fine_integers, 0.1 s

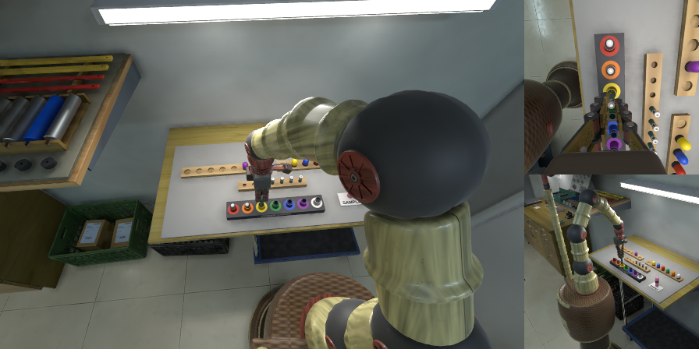R 437 209 134, 0 0 -100, 99 12 0, 11. Camera 47 196 860, 55 2 -83, 3 -100 0
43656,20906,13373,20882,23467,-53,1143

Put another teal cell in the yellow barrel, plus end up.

43661,20959,13208,20877,23464,-32,39
